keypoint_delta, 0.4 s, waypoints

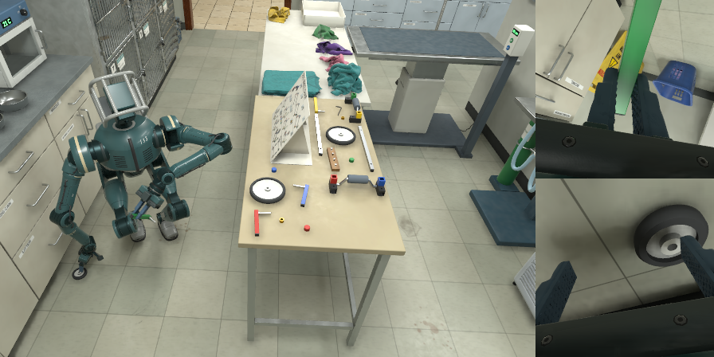R -986 1824 1304, -34 94 5, -16 -1 -99, 99. L -523 1197 1108, -57 61 -55, 80 26 -54, 15. Base. Camera 1882, 2 66 75, 100 -4 0

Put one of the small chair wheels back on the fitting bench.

R500500500 L500500500489496509513503493 B529459501
